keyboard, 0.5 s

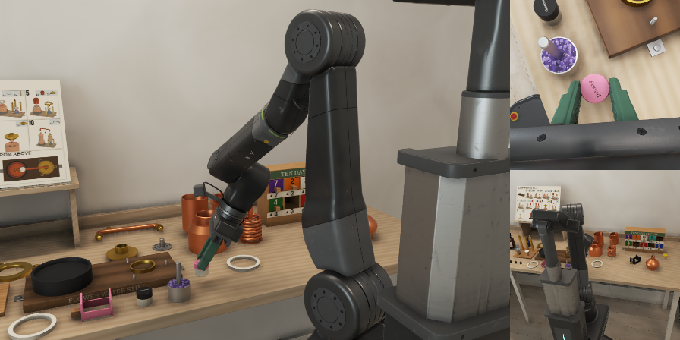R -122 441 962, -49 87 -6, -12 0 99, 33. Base. Camera 506, 0 23 97, 100 0 0

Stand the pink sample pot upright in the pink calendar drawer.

> a51 r33 w39 e33 x5
